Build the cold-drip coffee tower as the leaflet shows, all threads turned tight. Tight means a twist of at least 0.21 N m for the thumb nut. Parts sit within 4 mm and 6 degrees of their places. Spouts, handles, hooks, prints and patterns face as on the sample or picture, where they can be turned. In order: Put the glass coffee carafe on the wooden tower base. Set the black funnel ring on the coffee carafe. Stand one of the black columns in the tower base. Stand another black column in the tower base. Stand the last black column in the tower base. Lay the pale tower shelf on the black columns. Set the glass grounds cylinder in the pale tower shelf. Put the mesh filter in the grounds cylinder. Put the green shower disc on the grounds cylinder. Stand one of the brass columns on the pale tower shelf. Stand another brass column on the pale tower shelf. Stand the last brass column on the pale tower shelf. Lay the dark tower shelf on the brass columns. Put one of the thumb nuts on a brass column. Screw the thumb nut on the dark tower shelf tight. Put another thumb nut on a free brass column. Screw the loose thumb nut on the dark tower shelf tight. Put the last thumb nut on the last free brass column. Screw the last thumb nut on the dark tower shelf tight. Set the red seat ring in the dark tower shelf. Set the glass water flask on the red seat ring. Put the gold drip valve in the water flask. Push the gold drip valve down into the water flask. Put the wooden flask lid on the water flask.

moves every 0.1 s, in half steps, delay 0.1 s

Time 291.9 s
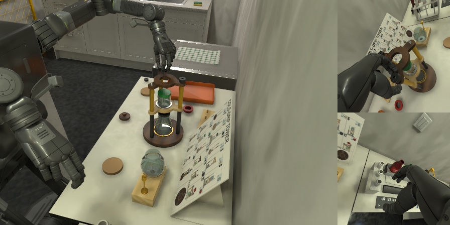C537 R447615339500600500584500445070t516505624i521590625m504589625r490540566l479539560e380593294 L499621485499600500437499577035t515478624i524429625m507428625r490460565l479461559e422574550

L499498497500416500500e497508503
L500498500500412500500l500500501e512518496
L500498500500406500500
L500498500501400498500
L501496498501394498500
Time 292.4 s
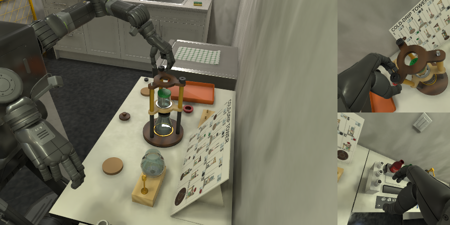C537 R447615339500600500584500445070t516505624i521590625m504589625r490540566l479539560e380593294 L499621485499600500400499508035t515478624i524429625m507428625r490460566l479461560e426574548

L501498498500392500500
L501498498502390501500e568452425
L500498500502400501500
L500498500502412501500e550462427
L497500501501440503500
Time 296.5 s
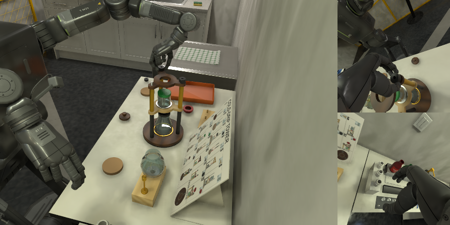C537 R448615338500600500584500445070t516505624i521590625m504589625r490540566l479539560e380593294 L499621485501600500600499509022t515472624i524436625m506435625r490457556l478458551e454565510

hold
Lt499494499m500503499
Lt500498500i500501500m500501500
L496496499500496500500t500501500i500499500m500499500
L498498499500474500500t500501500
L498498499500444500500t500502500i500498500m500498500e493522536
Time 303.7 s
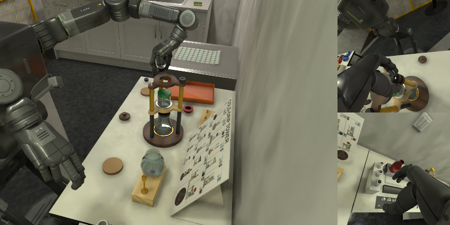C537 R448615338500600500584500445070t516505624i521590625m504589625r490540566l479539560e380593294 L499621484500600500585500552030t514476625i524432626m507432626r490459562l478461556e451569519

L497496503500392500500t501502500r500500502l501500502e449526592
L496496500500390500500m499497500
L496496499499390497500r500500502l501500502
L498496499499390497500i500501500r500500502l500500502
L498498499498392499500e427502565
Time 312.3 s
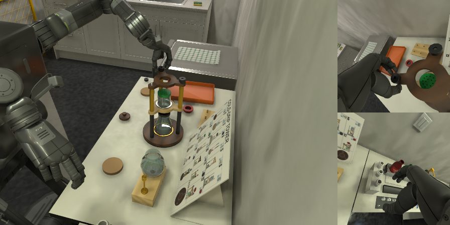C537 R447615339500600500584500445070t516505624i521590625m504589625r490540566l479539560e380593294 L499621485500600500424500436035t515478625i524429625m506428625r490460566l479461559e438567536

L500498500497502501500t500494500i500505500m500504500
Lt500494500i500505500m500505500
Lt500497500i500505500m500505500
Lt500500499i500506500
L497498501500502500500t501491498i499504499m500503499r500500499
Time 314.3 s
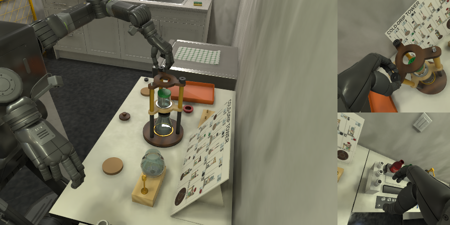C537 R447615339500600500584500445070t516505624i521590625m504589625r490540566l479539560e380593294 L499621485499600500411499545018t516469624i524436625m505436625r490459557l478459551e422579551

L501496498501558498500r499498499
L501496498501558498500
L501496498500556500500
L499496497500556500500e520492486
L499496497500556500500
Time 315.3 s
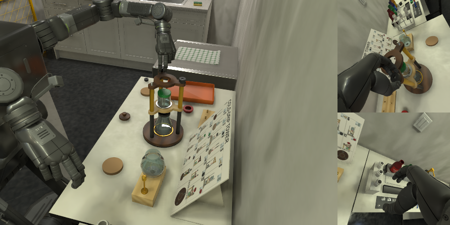C537 R448615339500600500584500445070t516505624i521590625m504589625r490540566l479539560e380593294 L499621485500600500492500600018t516469624i524435625m505436625r490457556l478458551e434579543

L497496497502556501500t501460480
L497496497502558501500
L497496497502558501500
L496496499500554500500
L496496499500542500500e525492467
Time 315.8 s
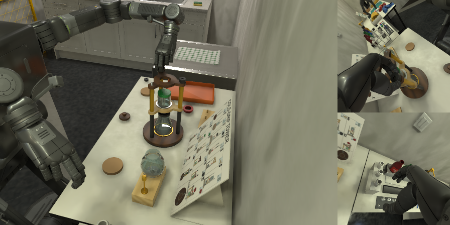C537 R448615339500600500584500445070t516505624i521590625m504589625r490540566l479539560e380593294 L500621485500600500541500591018t517469624i524435625m505436625r490457556l478458551e443578533

L494496498503528499500
L494496498503522499500
L496496499502520501500
L496496499500520500500
L494496498500520500500t498460480
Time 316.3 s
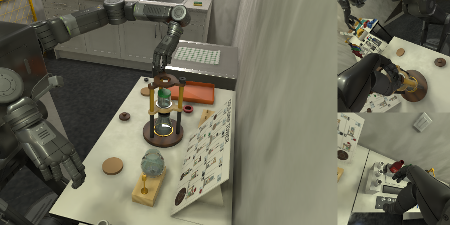C537 R448615339500600500584500445070t516505624i521590625m504589625r490540566l479539560e380593294 L500621485500600500561500579018t518469624i524435625m505436625r490457556l478458551e447577528

L494496500500520500500
L496496500502520501500
L496496499502520501500
L496496499500520500500
L496496500500520500500t496460479
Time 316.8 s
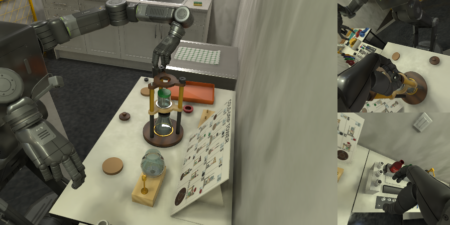C537 R448615339500600500584500445070t516505624i521590625m504589625r490540566l479539560e380593294 L500621485500600500574500568018t518469624i523436625m505436625r490457556l478458551e450577525

L496496500500520500500
L496496499500520500500
L496496499500520500500
L496496499500520500500
L496496499500520500500e509490482
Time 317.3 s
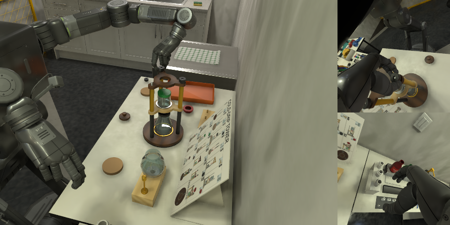C537 R448615339500600500584500445070t516505624i521590625m504589625r490540566l479539560e380593294 L500621485500600500584500554018t518469624i523436625m505436625r490457556l478458551e452577521

L496496499500522500500t495460479
L496496499500522500500
L496496499500520500500e504484482
L496496499501520498500t494460479
L496496499501520498500e505474481
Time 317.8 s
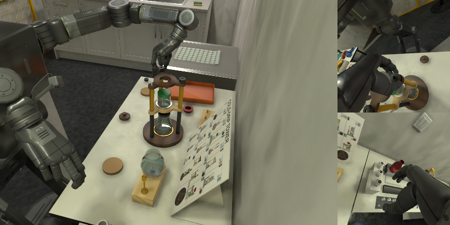C537 R448615339500600500584500445070t516505624i521590625m504589625r490540566l479539560e380593294 L500621485500600500592500539018t518469624i523436625m505436625r490457556l478458551e453574517

L496496499500520500500e504474478
L496498499500498500500t493461479e499506502
Le501518509
hold
hold
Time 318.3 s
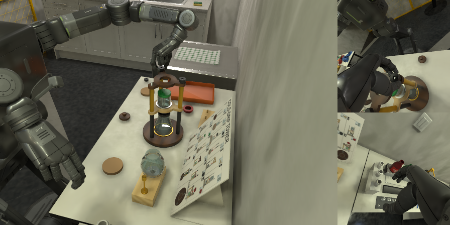C537 R448615339500600500584500445070t516505624i521590625m504589625r490540566l479539560e380593294 L499621485500600500593500536018t517469624i523437625m505436625r490457556l478458551e453573517

hold
Lt490472488i499509497m501508496
Lt483513497i500491499m501490499
Lt483516497m501491498
Li499492499m500491498
Lt495510499i499492500m499493500
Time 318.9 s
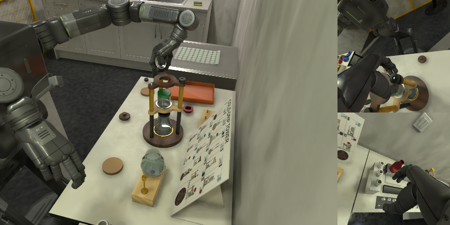C537 R448615339500600500584500445070t516505624i521590625m504589625r490540566l479539560e380593294 L499621485500600500593500536036t502480622i523429624m506428623r490457556l478458551e453573517

Lt499499500i499497501m498498502
L499498502t500494501m499501502
Lt500493501i499502501m499502502
hold
hold
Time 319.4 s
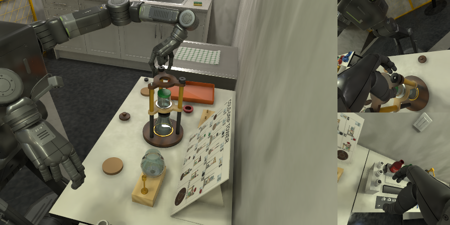C537 R448615339500600500584500445070t516505624i521590625m504589625r490540566l479539560e380593294 L500621485500600500594500535039t500479622i521426625m504425625r490457556l478458551e453573517

Lt500499500m500501500
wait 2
L497480501t515505502i503497500m502498500r500503510l501503509e496478494
L497466503e495464490
L491466507499492497500i502498500e489468507
L484480515498484499500r500500502l500500502e481486527
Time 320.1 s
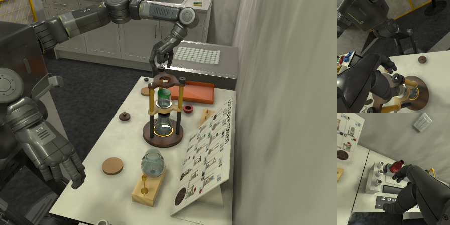C537 R448615339500600500584500445070t516505624i521590625m504589625r490540566l479539560e380593294 L499617485501600500593499536043t513482624i524424625m506424626r490460565l479461559e452568517

L475492527498476499500r500500501
L469502538496468499500
L463508542496462499500
L463510542496460499500
L463512542496462499500
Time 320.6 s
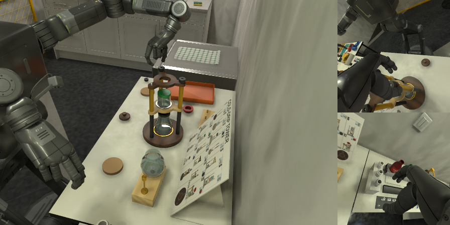C537 R448615339500600500584500445070t516505624i521590625m504589625r490540566l479539560e380593294 L492617493502600498580499560044t515483624i524424625m506424626r490460566l478461560e441570534

L463514542498462499500
L462518546498462499500
L460522549498462499500e431524560
L458536561502462501500
L460548568503462503500
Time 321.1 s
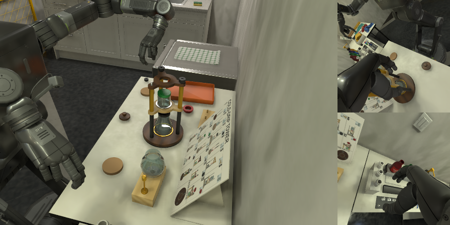C537 R448615339500600500584500445070t516505624i521590625m504589625r490540566l479539560e380593294 L483622505504600497555500584044t515483624i524424625m506424626r490460566l478461560e424577550

L467556573502462505500
L474558571500462504500
L482556566501462503500
L486554561501462503500
L492550557501462503500
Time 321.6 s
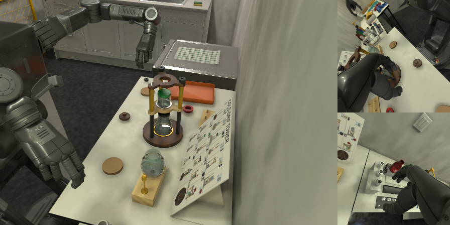C537 R447615339500600500584500445070t516505624i521590625m504589625r490540566l479539560e380593294 L476637524501600500523500597044t515483624i524424625m506424626r490460566l478461560e408589558

L497548554502462501500
L501544549501464498500
L502542548500466500500
L503532539500472500500
L503522527502480501500
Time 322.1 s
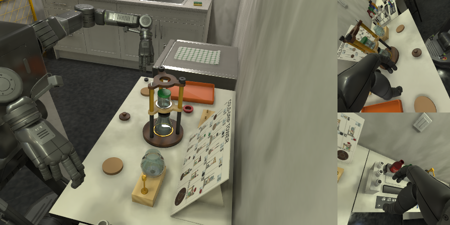C537 R447615339500600500584500445070t516505624i521590625m504589625r490540566l479539560e380593294 L475650538500600500490500599044t515483624i524424625m506424626r490460566l478461560e400594560

L502510511
hold
L499498497500500500500
L501496498
hold
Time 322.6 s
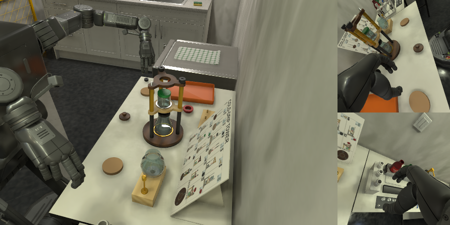C537 R447615339500600500584500445070t516505624i521590625m504589625r490540566l479539560e380593294 L476652541500600500484500599044t515483624i524424625m506424626r490460566l478461560e400594561

hold
L499498497
B499500500
B491500499
B479500498
B470500498
B469500498
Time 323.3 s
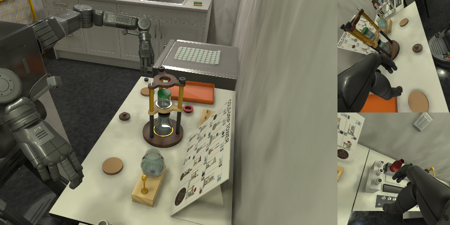C537 R443615340499600500583501445070t516505624i521590625m504589625r490540566l479539560e371593296 L472653541499600501484499599044t515483624i524424625m506424626r490460566l478461560e392594562

B479500498
hold
hold
hold
hold
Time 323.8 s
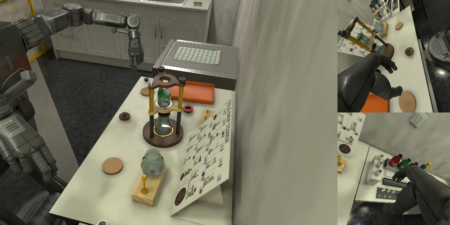C537 R434615341500600500583500444070t516505624i521590625m504589625r490540566l479539560e367593297 L464652543500600500484500599044t515483624i524424625m506424626r490460566l478461560e389593563

hold
hold
hold
hold
hold
